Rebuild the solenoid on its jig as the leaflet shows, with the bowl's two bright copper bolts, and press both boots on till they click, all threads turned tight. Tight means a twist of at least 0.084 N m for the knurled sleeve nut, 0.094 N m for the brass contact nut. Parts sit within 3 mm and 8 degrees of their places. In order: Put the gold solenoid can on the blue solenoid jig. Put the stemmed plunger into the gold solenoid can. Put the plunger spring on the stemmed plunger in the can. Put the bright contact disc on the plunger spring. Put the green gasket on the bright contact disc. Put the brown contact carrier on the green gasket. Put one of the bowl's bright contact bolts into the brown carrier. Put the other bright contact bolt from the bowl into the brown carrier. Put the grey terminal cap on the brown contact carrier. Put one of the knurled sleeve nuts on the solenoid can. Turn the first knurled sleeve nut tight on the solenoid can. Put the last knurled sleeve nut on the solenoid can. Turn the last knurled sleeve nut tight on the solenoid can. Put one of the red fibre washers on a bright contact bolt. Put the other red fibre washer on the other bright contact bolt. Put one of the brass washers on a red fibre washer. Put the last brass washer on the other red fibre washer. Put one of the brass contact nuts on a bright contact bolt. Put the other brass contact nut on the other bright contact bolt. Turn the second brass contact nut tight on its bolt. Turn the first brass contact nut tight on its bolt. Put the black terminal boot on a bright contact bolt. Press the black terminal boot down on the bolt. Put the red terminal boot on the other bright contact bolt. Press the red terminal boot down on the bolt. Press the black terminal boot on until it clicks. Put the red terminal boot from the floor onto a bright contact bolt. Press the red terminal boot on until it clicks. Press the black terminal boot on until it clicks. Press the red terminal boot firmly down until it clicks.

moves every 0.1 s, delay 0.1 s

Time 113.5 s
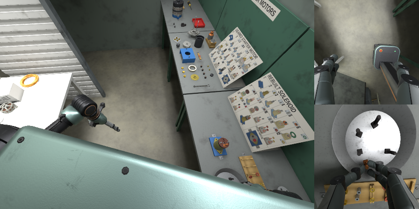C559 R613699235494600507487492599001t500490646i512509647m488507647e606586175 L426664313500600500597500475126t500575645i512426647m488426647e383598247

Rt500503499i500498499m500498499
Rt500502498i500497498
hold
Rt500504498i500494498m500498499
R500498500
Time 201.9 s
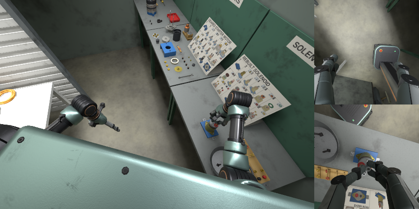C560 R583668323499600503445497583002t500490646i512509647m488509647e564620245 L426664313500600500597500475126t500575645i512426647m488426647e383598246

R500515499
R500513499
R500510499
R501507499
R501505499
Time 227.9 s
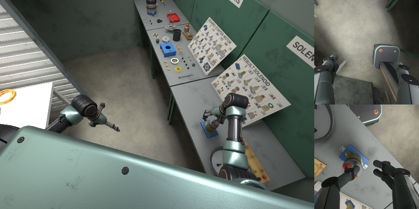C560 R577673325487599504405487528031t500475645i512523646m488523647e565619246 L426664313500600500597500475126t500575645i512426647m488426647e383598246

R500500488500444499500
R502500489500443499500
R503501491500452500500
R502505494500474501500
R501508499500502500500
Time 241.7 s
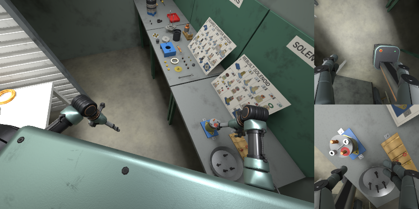C560 R601674307500600503599500484077t500448646i512541643m488542644e581620229 L426664313500600500597500475126t500575645i512426647m488426647e383598246

R515505488506462500500t500509497i500489487m500488486
R515505489507461499500t500509494i500489493m500490491
R515506489507462498500t500509491i500490498m500490496
R515508489507462497500t500512487i500495500m500491499
R514508489507462496500t500511490i500495500m500495500
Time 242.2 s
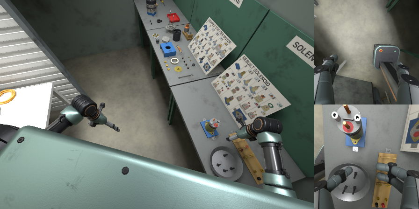C560 R609678302497599514584495553044t500463636i512525631m488525631e592616217 L426664313500600500597500475126t500575645i512426647m488426647e383598247

R514509490507462496500t500509493i500496500m500496500
R513510490507462495500t500506498
R513510489508462494500t500506499
R513510489509462493500t500506500
R513511490509463492500t500505499i500499499m500499499
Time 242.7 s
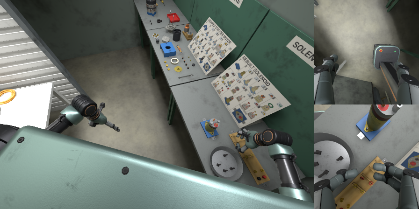C560 R617683297493597524528478594029t500475629i512521631m488521631e599610208 L426664313500600500597500475126t500575645i512426647m488426647e383598247

R513512490509463491500t500506498i500497498m500497498
R512512490509463491500t500500499i500499500m500499500
R512512490509463490500t500500501i500501501m500501501
R512511491510463489500i500502501
R512511491510464488500
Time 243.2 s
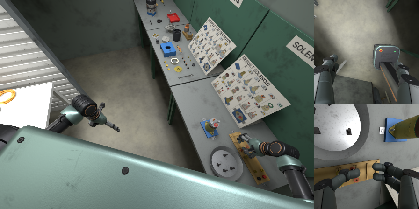C559 R623690292489593535458464583025t500478629i512520631m488521631e603607203 L426664313500600500597500475126t500575645i512426647m488426647e383598247

R512512490511465487500
R512512490511465486500
R512511490510466486500
R511510492509470487500
R509510494508474488500
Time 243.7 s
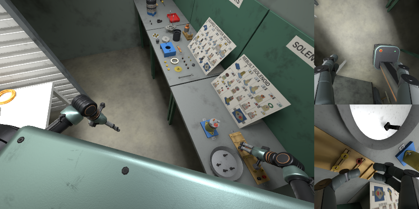C559 R630697288486589544411469534026t500478630i512521631m488521631e604605202 L426664313500600500597500475126t500575645i512426647m488426647e383598247

R506509495506481492500
R503507497503491496500
R501504499501497498500
R499501499500499499500
hold
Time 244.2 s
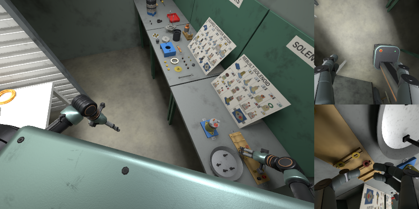C559 R632700287485587547404475515026t500478630i512521631m488521631e603606204 L426664313500600500597500475126t500575645i512426647m488426647e383598247

hold
hold
hold
hold
R499499500
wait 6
R500500500503500500500
R499502501506500499500
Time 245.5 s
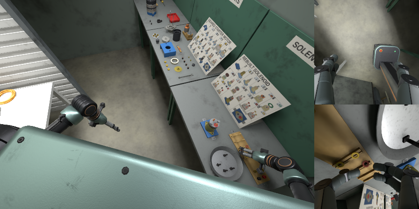C559 R632700287485586548404475515026t500478630i512521631m488521631e603606204 L426664313500600500597500475126t500575645i512426647m488426647e383598247

R499507502507501498500
R499510504506501498500
R499509506
R498507505501500500500
R499505504
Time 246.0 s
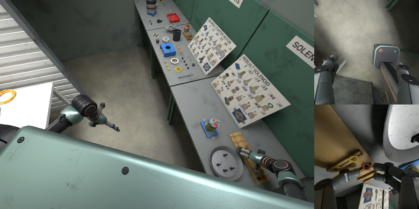C559 R631705290487582555404476513026t500478630i512521631m488521631e600609207 L426664313500600500597500475126t500575645i512426647m488426647e383598247

R499504502
hold
hold
Rt500504500i500496500m500496500
Rt500505500i500495500m500495500
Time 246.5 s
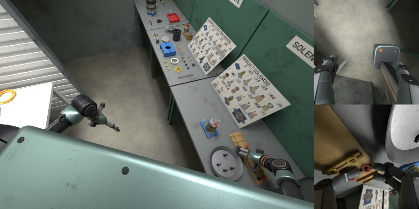C559 R631706291487582555404476513025t500478629i512521631m488521631e599610208 L426664313500600500597500475126t500575645i512426647m488426647e383598247

Ri500495500m500495500
Rt500503501i500495500m500495500
Ri500500499m500495500
Rt500502501m500495500
Rt500503500i500500499m500495500
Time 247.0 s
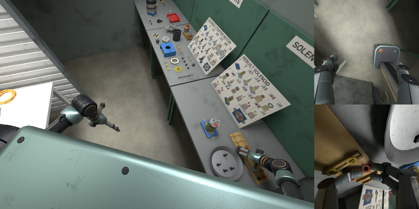C559 R631706291487582555404476513014t500484629i512517631m488513631e600610208 L426664313500600500597500475126t500575645i512426647m488426647e383598247

Rt500503500m500495500
Rt500504500m500495500
Rm500495499
Rt500503500m500495499
Rt500499500m500499500
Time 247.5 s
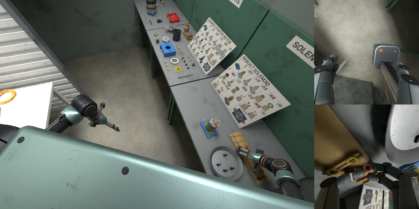C559 R631706291487583555404476513007t500488629i512517630m488507631e599610208 L426664313500600500597500475126t500575645i512426647m488426647e383598247

Rt500500499i500498499m500499499
hold
Rt500501499i500497499m500499499
hold
hold
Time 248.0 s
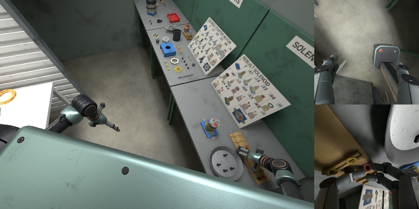C559 R631706291487583555404476513005t500488628i512517630m488505629e599610208 L426664313500600500597500475126t500575645i512426647m488426647e383598247

R501496497
R501493496498500500500
R500492497492500499500
R499492500486500497500t500502500
R499493501483500496500
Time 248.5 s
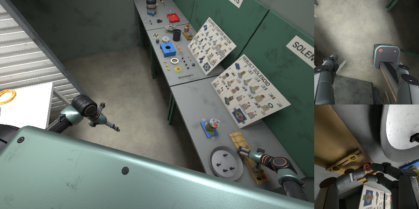C559 R631703290489588545403479516005t500488629i512516630m488505629e600609207 L426664313500600500597500475126t500575645i512426647m488426647e383598247

R500493502482500496500
R500493502482500496500m500499500
R500494501482500497500
R499494501483500497500
R499494501485500497500t500502499
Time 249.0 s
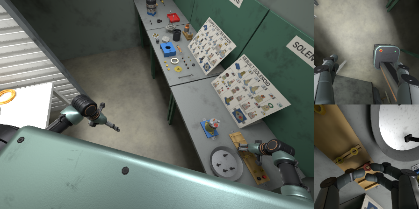C560 R631700290495599513403492521004t500488629i512516630m488504629e599612217 L426664313500600500597500475126t500575645i512426647m488426647e383598247

R500495500488500497500i500497500
R500496500492500498500
hold
R499499499499500500500t500503498i500497499m500499500
hold
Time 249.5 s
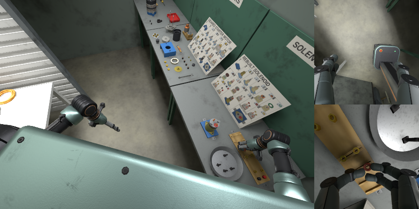C560 R631699290498600501402498522004t500488630i512516631m488504629e597613223 L426664313500600500597500475126t500575645i512426647m488426647e383598246

hold
R495497503500505500500
R489492508500512500500
R480485515500522500500
R472479520500532500500
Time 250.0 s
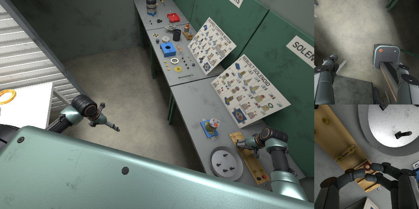C560 R628697292498600501406498534004t500489629i512516631m488503629e596613224 L426664313500600500597500475126t500575645i512426647m488426647e383598246

R464474526500540500500
R461472529500545500500
R459470531500547500500
R460470530500546500500
R461471529500546501500
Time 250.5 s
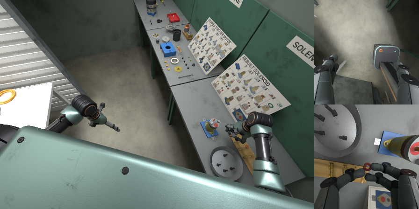C560 R608682308500600502458498591004t500489629i512516631m488503629e586618230 L426664313500600500597500475126t500575645i512426647m488426647e383598247

R465474526500542501500
R470477523500536501500
R478484516500527500500
R487493509501516500500
R494502503501507501500
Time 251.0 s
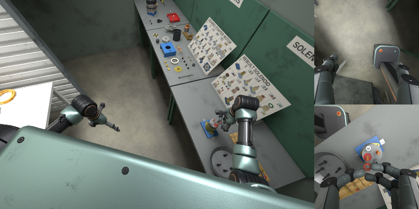C560 R591671320501600502524498597004t500489629i512516631m488503629e571620242 L426664313500600500597500475126t500575645i512426647m488426647e383598246

hold
R501501499500500500500
hold
hold
hold
hold
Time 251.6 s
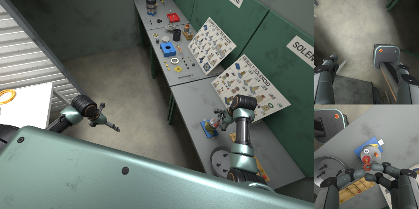C560 R591672321500600502525498597004t500489629i512516631m488503629e570620243 L426664313500600500597500475126t500575645i512426647m488426647e383598246

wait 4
R501499498
hold
hold
hold
R500504499499500502500
